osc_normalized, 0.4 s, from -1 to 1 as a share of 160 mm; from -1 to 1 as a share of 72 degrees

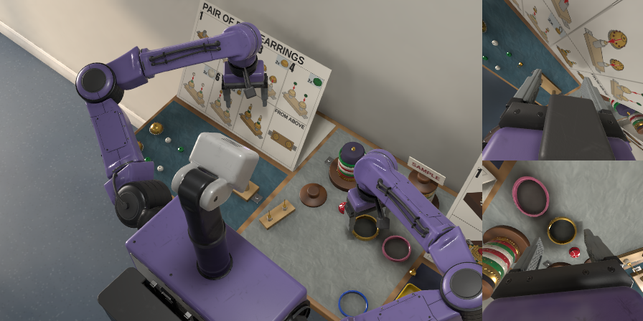R 441 -90 60, 0 0 -100, -89 46 0, 80. L 460 310 167, 0 0 -100, 68 -73 0, 80. Base. Camera -253 -454 1445, 37 42 -83, 68 -73 -7

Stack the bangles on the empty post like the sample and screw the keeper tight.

[0.007, -0.003, -0.215, 0.000, 0.000, 0.000, -0.70, 0.000, 0.000, 0.000, 0.000, 0.000, 0.000, -0.70, 0.000, 0.000, 0.000]
